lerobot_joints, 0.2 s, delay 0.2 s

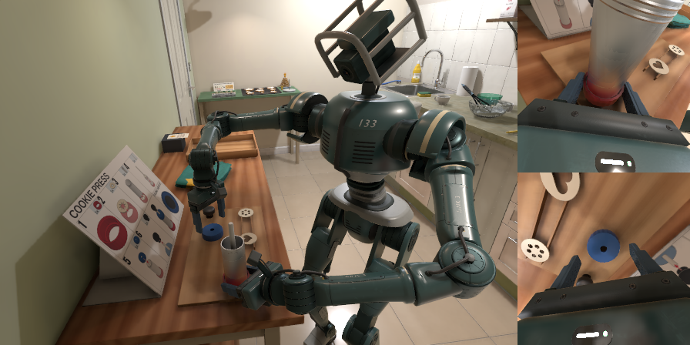R joints 85 48 -88 99 -94 88 -52, 476 -224 63, 1 1 -100, 97 23 1, 88. L joints 61 32 -78 77 -52 39 -73, 537 -8 30, 11 -90 -42, -99 -12 -1, 67. Torso joints 427. Base. Camera 817 449 582, -56 -70 -44, -76 65 -5
{"right_j1.pos": 84.5, "right_j2.pos": 48.2, "right_j3.pos": -88.1, "right_j4.pos": 99.4, "right_j5.pos": -94.2, "right_j6.pos": 87.7, "right_j7.pos": -52.5, "right_grip.pos": 80, "left_j1.pos": 60.8, "left_j2.pos": 31.6, "left_j3.pos": -77.8, "left_j4.pos": 77.5, "left_j5.pos": -52.2, "left_j6.pos": 39.5, "left_j7.pos": -73.1, "left_grip.pos": 61, "t1.pos": 426.8, "forward.pos": 0.0, "left.pos": 0.0, "turn_left.pos": 0.0}

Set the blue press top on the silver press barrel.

{"right_j1.pos": 81.5, "right_j2.pos": 47.8, "right_j3.pos": -89.4, "right_j4.pos": 98.9, "right_j5.pos": -96.8, "right_j6.pos": 84.5, "right_j7.pos": -52.2, "right_grip.pos": 80, "left_j1.pos": 60.8, "left_j2.pos": 31.7, "left_j3.pos": -77.8, "left_j4.pos": 77.5, "left_j5.pos": -52.3, "left_j6.pos": 39.4, "left_j7.pos": -73.1, "left_grip.pos": 52, "t1.pos": 426.8, "forward.pos": -0.2, "left.pos": 0.0, "turn_left.pos": 0.0}
